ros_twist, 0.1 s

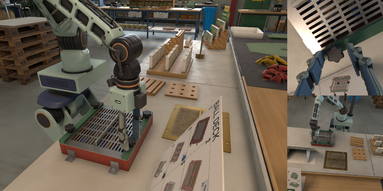R 433 -314 92, 1 0 -100, 23 97 0, 50. Base. Camera 629 -768 500, -28 84 -46, 95 32 0

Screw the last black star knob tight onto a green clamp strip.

twist: {linear: {x: 0.000, y: 0.000, z: 0.000}, angular: {x: 0.04, y: -0.01, z: 0.01}}
gripper: {position: 0.050}
cmd_vel: {linear: {x: 0.000, y: 0.000}, angular: {z: 0.00}}
